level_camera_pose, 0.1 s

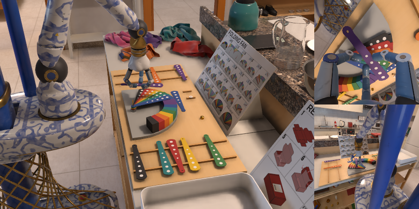R -82 681 1260, -1 100 5, 91 -1 42, 25, tips 0 -21 132, 20 11 133, -17 8 132. Base. Camera 1573, -1 52 85, 100 2 0
R479670565499600505591499542025t500500500i500500500m500500500 B500500500

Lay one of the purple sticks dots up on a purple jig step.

R485672554499600505576498564010t500502499i494497497m504500498
